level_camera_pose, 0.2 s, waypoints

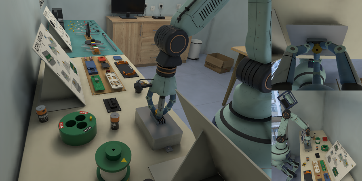R 105 381 500, 0 100 0, 15 0 99, 19, tips 0 -17 146, 16 8 147, -15 9 146. Base. Camera 1287, 3 51 86, 100 -6 0
R526595375500600500515500599019t500500500i500500500m500500500 B500500500

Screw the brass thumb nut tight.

R526595375500600500558500581004t500519490i472486482m526489484
